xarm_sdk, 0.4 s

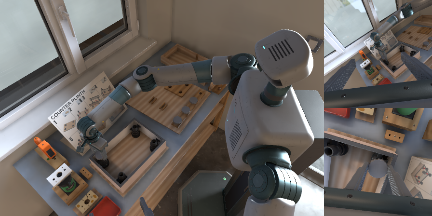R 721 -50 132, 0 0 -100, 87 -50 0, 54. L 506 322 546, 44 -80 -41, -90 -38 -21, 128. Base. Camera 383 482 1205, 2 -62 -78, -100 -4 0
right.set_servo_cartesian([721.4, -49.8, 132.4, 179.8, -0.1, 60.2])
right.set_gripper_position(358)
left.set_servo_cartesian([505.9, 322.2, 545.8, -153.1, -62.7, -91.1])
left.set_gripper_position(850)
base.move(0.0, 0.0, 0.0)

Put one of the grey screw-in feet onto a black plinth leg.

right.set_servo_cartesian([720.4, -50.4, 130.0, 179.8, 0.0, -1.5])
right.set_gripper_position(293)
left.set_servo_cartesian([505.5, 322.1, 545.9, -153.0, -62.6, -91.2])
